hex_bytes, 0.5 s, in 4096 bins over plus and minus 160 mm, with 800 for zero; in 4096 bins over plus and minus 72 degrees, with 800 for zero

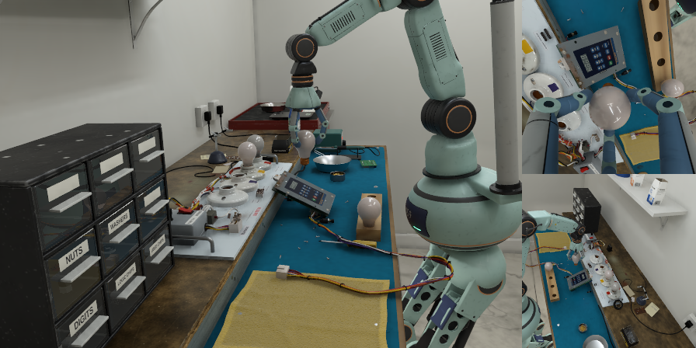R 109 287 1385, 1 100 0, 45 0 -90, 55, tips 0 -35 146, 32 18 146, -31 18 147. Base. Camera 1385, -1 27 96, 100 4 0

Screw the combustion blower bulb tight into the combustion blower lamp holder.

41D33D7D18037F9457B6A800800800800800800800800800800800800
